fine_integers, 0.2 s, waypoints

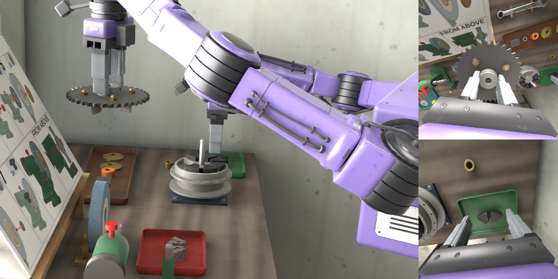R 587 -233 64, 0 0 -100, 46 -89 0, 77. L 611 189 282, 0 0 -100, 3 -100 0, 38. Camera -103 1227 585, 42 -86 -30, -89 -45 6
58717,-23261,6369,-30487,-7428,15,7677,61067,18864,28211,31399,449,3,3848

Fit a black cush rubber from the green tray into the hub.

58358,-23440,3969,-30480,-7548,84,7677,60903,18774,28608,31364,460,-53,2794
